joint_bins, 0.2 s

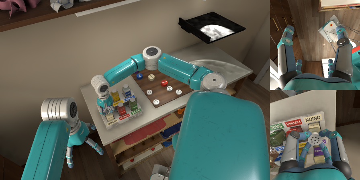R joints 86 41 -78 80 -89 84 -115, 533 -158 874, 1 -1 -100, 99 -16 1, 31, tips 0 -21 122, 22 0 122, 0 23 122, -22 0 121. L joints 111 50 -76 93 -65 97 -22, 443 126 1089, 0 0 -100, 0 -100 0, 126, tips 0 73 123, 73 0 123, 0 -73 123, -73 0 123. Torso joints 383. Base. Camera 153 285 1659, 28 -60 -75, -93 -36 -5

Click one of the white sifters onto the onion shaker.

126 127 127 126 127 126 127 33 128 128 128 128 129 127 128 128 128 128 128 128 128 128 128 127 128 128 128 255 128 128 128 128 128 128 128 128 128 128 128 128 128 128 128 128
